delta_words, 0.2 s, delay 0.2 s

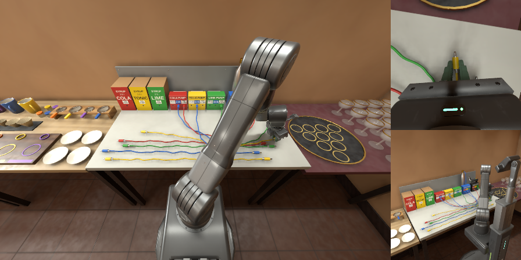R 474 585 501, 41 91 11, 26 0 -97, 14. Base. Head 0 46. Camera 600, 0 72 70, 100 0 0

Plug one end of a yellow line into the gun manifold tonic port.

R left 3 up 21 away 1 ccw 4 close 14 B500500500
